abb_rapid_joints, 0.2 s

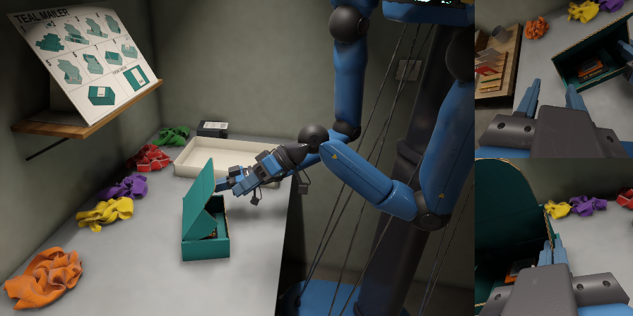R joints -15 -18 102 -68 -29 76, 517 -202 931, 94 -21 -27, -23 -97 -4, 6. L joints -37 -6 129 -20 -75 -18, 476 9 1055, 76 -16 -63, -55 -68 -49, 47. Torso joints 756. Base. Camera 703 695 1548, -26 -84 -48, -96 29 1
T_ROB_R: MoveAbsJ [-14.9,-17.8,101.6,-68.1,-28.9,75.8], vmax, fine, tool0;
T_ROB_R: g_MoveTo 6.3;
T_ROB_L: MoveAbsJ [-37.0,-6.3,128.9,-20.0,-75.4,-17.5], vmax, fine, tool0;
T_ROB_L: g_MoveTo 47.2;
Set_torso [756.0];
Set_base [0.0,0.0,0.0];

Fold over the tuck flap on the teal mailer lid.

T_ROB_R: MoveAbsJ [-14.9,-17.7,101.4,-68.2,-28.9,75.9], vmax, fine, tool0;
T_ROB_R: g_MoveTo 3.9;
T_ROB_L: MoveAbsJ [-37.0,4.3,126.2,-17.1,-89.8,-34.9], vmax, fine, tool0;
Set_base [0.2,0.0,0.0];
